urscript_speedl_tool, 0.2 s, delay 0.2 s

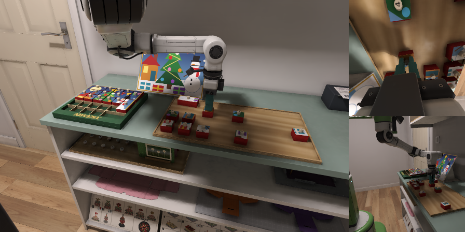R 140 417 753, 0 100 0, -25 0 -97, 14. Base. Camera 467, 0 52 85, 100 0 0

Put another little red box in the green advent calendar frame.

speedl(in_tool([0.000, -0.001, -0.021, 0.00, 0.00, 0.00]), a=5)
rq_move(255)
set_base([0.000, 0.000, 0.00])
